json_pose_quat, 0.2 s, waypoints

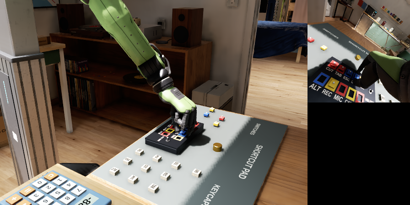R 142 -605 49, 2 -4 -100, 17 -98 4, 11, tips 15 28 125, 16 64 126, 6 44 65, -10 42 58. Base. Camera -452 -1083 445, 65 66 -37, 72 -70 0
{"arm": {"position": [0.142, -0.605, 0.049], "rotation": [0.019, 0.996, 0.086, 0.006], "gripper": 0.011, "thumb": [0.015, 0.028, 0.125], "index": [0.016, 0.064, 0.126], "middle": [0.006, 0.044, 0.065], "ring": [-0.010, 0.042, 0.058]}, "base": [0.000, 0.000, 0.000]}

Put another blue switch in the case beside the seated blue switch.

{"arm": {"position": [0.142, -0.606, 0.048], "rotation": [0.020, 0.996, 0.089, 0.006], "gripper": 0.017, "thumb": [0.015, 0.024, 0.124], "index": [0.015, 0.067, 0.125], "middle": [0.006, 0.043, 0.068], "ring": [-0.010, 0.040, 0.064]}, "base": [-0.001, 0.000, 0.001]}
